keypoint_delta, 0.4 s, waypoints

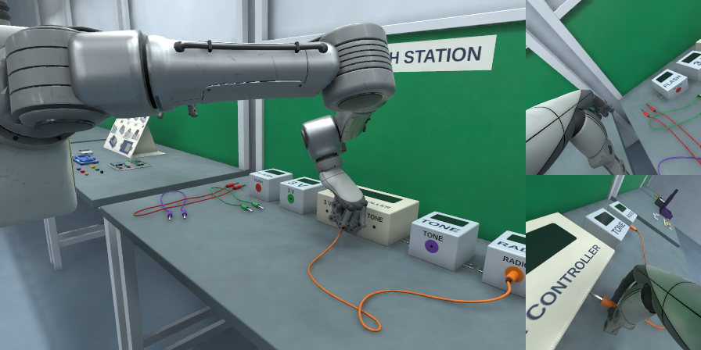R 192 342 806, -9 98 19, 61 21 -76, 0, tips 18 41 121, 19 63 122, 7 48 67, -11 47 60. L -287 106 1234, 0 100 0, -76 0 -65, 104, tips 9 10 133, 25 -112 135, 7 -113 135, -11 -113 131. Base. Camera 376, 0 25 97, 100 0 0

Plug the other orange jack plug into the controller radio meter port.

R516500514500500500500500500t504534481i507467477m500500500r500500500 L500500500 B500500500
